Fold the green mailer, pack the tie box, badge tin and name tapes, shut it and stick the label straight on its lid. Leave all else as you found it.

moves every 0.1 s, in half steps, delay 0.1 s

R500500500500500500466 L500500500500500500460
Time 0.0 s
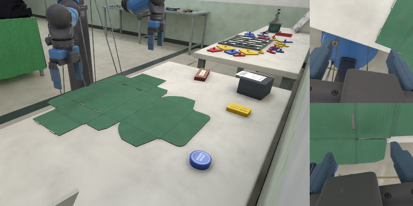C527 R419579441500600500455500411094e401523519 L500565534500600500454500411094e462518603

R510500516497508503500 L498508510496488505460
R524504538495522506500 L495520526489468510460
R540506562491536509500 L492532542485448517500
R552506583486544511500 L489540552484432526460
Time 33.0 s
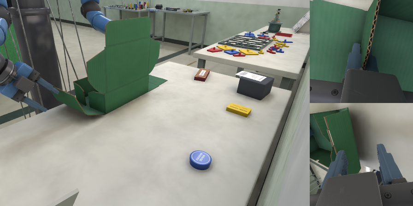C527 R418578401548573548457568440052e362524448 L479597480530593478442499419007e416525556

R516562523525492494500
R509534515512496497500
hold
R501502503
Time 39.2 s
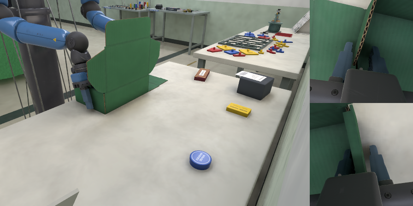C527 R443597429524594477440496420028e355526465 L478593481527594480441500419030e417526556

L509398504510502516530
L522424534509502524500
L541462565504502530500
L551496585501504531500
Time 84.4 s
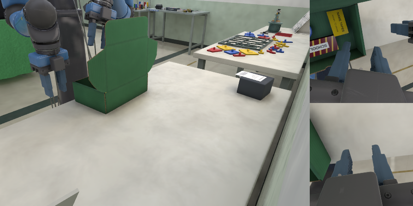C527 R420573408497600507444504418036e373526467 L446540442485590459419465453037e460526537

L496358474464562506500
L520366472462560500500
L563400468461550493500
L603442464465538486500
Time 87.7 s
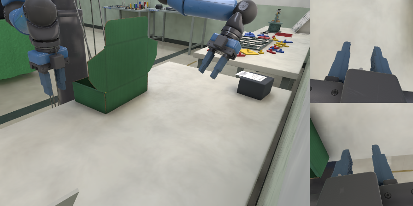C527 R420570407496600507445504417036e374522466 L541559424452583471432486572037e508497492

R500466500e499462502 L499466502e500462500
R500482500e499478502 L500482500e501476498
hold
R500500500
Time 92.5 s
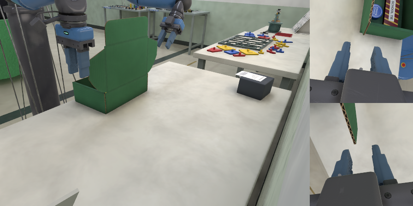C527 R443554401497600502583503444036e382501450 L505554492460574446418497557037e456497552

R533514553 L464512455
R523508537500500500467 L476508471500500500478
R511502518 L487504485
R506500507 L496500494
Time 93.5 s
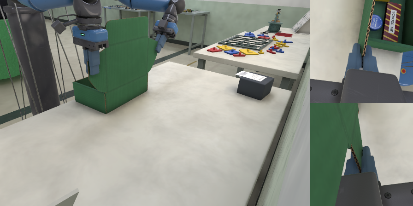C527 R449557411498600501580502440006e384502455 L499557483463575445415498553006e449501550

R473502538496570489500 L451504511493430492500
R476504542497578488500 L445508505491422491500
R482506544498580486500 L447510500488418492500
R486508544500580487500 L451510497487418494500
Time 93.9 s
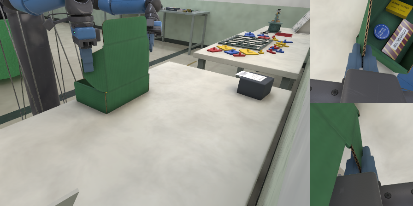C527 R444557418505600496541495409006e374508462 L490557486500572431400505506006e419513563

R492508536500570487500 L459510494488430497500
R497506530501558489500 L469508495488444497500
R502506525502550490500 L475508493488452497500
R501504522502544490500 L477508492490456498500
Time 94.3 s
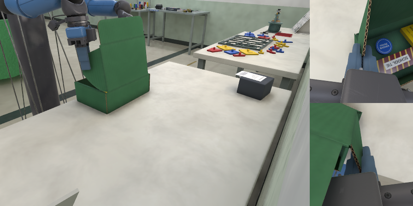C527 R441559426512599491489493401006e365512470 L481559485539566435412507453006e399514576

R501504522502540490500 L478508490490460498500
R502506521502540490500 L478508490490462498500
R501508518501538487500 L480510491486462496500
R500508520500536485500 L479512493484464492500
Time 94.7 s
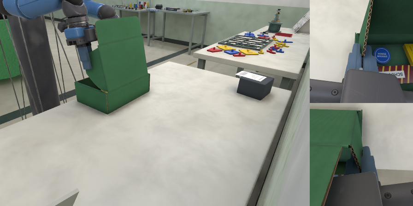C527 R442560431517598488457496410006e361513473 L476560483559560446431504428006e398514581

R498512519498530479500 L480516495481468489500
R492520516490518473500 L481522502478478481500
R486524516483510470500 L483528508478490472500
R483526512480502471500 L485530509478498470500
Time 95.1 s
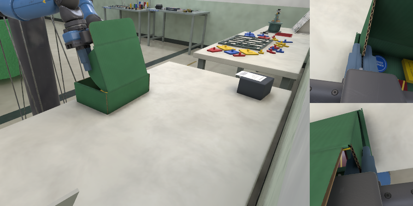C527 R441563435530593479439502421007e350515479 L472563482576545454449497414006e401514582

R485528509479498473500 L487530509481502469500
R487526505480492477500 L493528510487508470500
R488522501479488484515 L496524509493512472500
R491514500486490491500 L497514505496510485500
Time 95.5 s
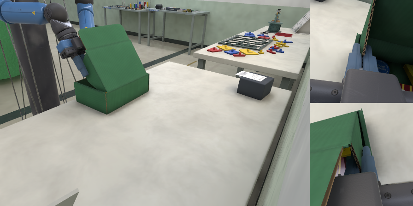C527 R438569437549580465440502420007e335514485 L470569485583519448447498415006e402514579

L499506502498504495500
R500500500500500500500
R501500498500500500500
R500500500
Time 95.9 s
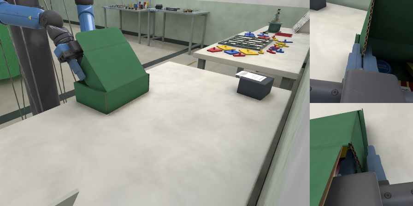C527 R437570437554575462443500418022e331514486 L469571485582512444443500418006e403515578

hold
hold
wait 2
R483480512500502500508
R465458523500502500518 L500500500
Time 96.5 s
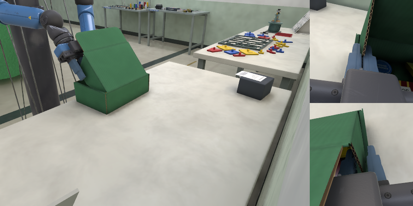C527 R437571437554575463444500417022e331514486 L469571485582512444443500418006e403515578

R452442533
R447432533499498502519
R442424515494486508500
R439418494489470515505
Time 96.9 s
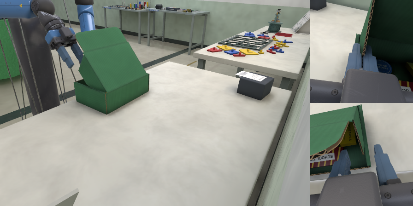C527 R427558443554576462443499418042e319511489 L469571485582512444443500418006e403515578

R452410480481456522500
R473406472476446529505
R509410471474440532500
R543418478474438532505
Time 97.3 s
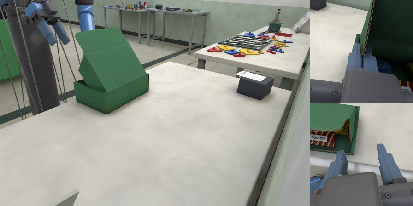C527 R417539440552579469473481406052e318510496 L469571485582512444443500418006e403515578

R572434498474438532500
R589454521474438532504
R597476547474440532500
R599494568475442530504
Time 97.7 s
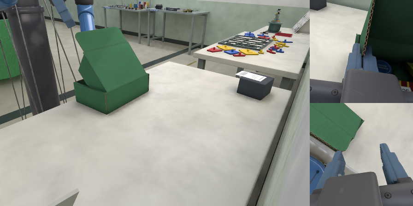C527 R430524440545586475525461411061e341515483 L469571485582512444443500418006e402514578

R594510578479446528500
R586520581482452525500
R571532579487464518500
R552540573492476512500
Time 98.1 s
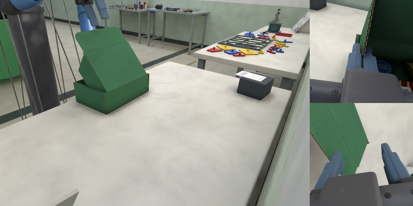C527 R451526456535591476566458438065e362513479 L469571485582512444443500418006e403514578

R513544552498488508500
R479544532504496506500
R471546520507500508500
R476548513511500514503
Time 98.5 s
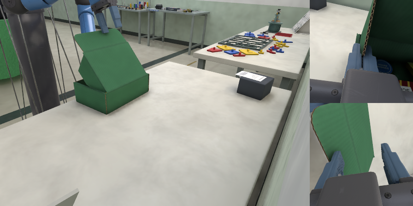C527 R456535469531593478576462447065e364513481 L469572486582512444443500418006e403515578

R489554506514500517500
R498558499514502517505
R508558493513502515500
R512556488511500514497
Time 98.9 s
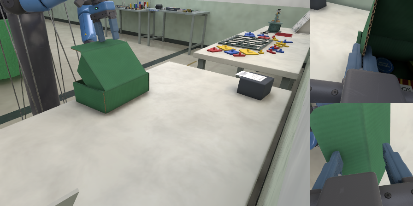C527 R453546471519597486580477445069e365512481 L469572485582512444443500418006e403515578

R515548487508500512500
R515540487507502510468
R516530485501502498500
R516520485491502485461
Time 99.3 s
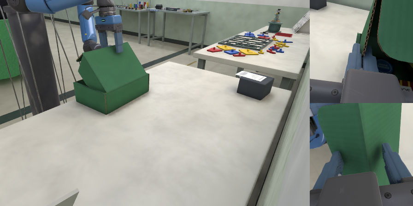C527 R456556468509599493582489444061e372511479 L469571485582512444443500418006e403515578

R509520489484500477500
R507520490478500470490
R507518490476502467490
R510514487476500467490
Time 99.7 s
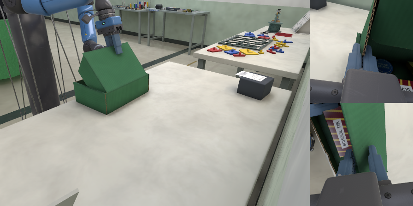C527 R460556466527595481578467446025e365512480 L469572485582512444443500418006e403515578

R510510487478500470490
R509504489483500475490
R503506493491500487491
hold
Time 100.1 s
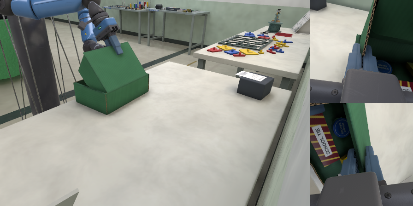C527 R462557464548581467567442454016e354514481 L469571485582512444443500418006e403515578

hold
R502504496501502498500
hold
hold
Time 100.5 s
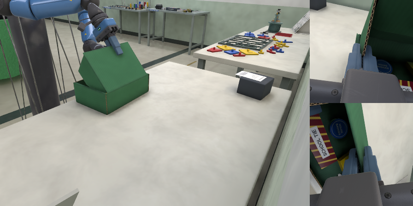C527 R463557464549580465566440455011e354514481 L469571485582512444443500418006e403515578

hold
hold
hold
L502496501
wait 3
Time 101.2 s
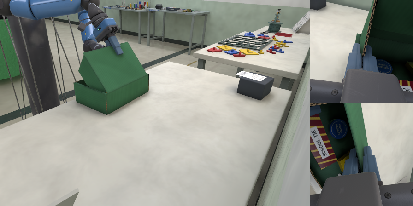C527 R463557464549580465565440455011e354514481 L469571485582512444443500418006e402515578

L500498500500500500520
hold
hold
hold
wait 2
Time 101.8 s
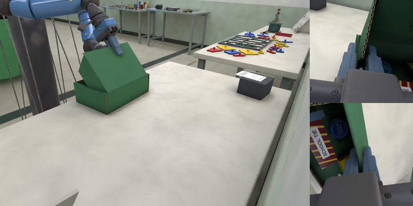C527 R463557464549580465566440455010e354514481 L469571485582512444443500418026e402514578

hold
hold
L497500501
L491498500503500503500
L479496508506500507500
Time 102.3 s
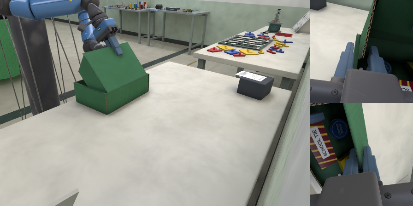C527 R462557464549580465566440455010e354514481 L469571486582513444443500418026e402514578

L463494523507500510500
R494510499494500493500 L461494537510500516500
R484522501485500480500 L475496544514500522500
R479532503479500468510 L495498548517500525500
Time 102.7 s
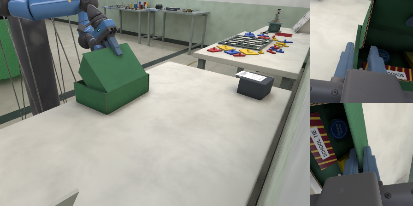C527 R462558464553576463563435457010e352515482 L462570492580525445443500418026e401513588

R477534507477500465500 L517498550519500526500
R479534508480500471526 L528498544518500524500
R483532508486498478500 L527500537515500520500
R486528507494498493533 L520500524511500514500
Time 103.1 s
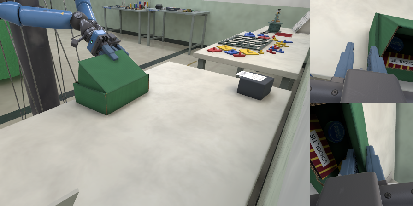C527 R457565466568556453546417469026e341515481 L465569502573546450443500418026e394510598

R489524506508500510500 L508500510506500507500
R489520506518502524519
R488514508523500532500
R488508508525500536504
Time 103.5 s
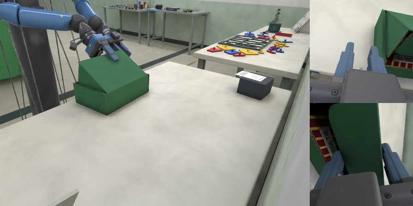C527 R454570468562566457554424463068e341515480 L467569504571552451443500418026e390509598

R487506509525500536500
R483508512525500536500
R480510515523500535500
R478516514522500534500
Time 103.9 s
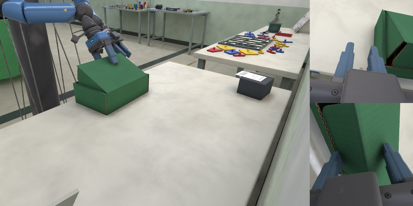C527 R451571470542586471571450451071e346515481 L467569504571552452443500418026e390509598

R485520509523500532500
R491522505522500530500
R497522503519500526500
R497524501514500522500
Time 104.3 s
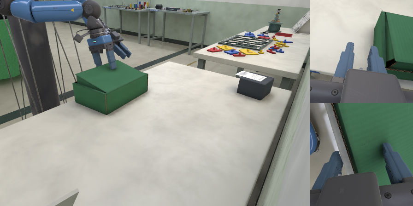C527 R448575473520597486580476446070e355514481 L467569504571551452443500418026e390509598

R498524499510502516500
R500522500507502510500
R500516500504500506500
R500510500
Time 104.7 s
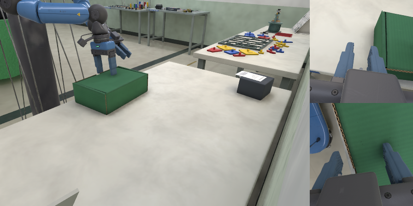C527 R448580473510599493582488444070e362513480 L467569504571552452443500418026e390509598

R500508500501500503500
hold
hold
hold
